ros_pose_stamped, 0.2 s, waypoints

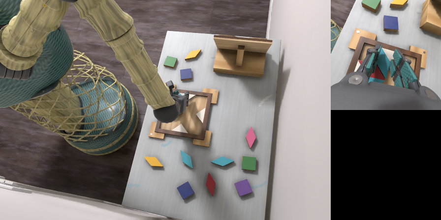R 611 -425 46, 26 52 -81, 89 -45 0, 33. Camera 600 -919 1077, -6 41 -91, 96 -24 -17
pose: {position: {x: 0.6112, y: -0.4248, z: 0.0460}, orientation: {x: -0.810, y: -0.500, z: -0.261, w: 0.160}}
gripper: {position: 0.0334}

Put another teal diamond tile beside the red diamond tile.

pose: {position: {x: 0.6113, y: -0.4251, z: 0.0462}, orientation: {x: -0.814, y: -0.495, z: -0.262, w: 0.156}}
gripper: {position: 0.0436}
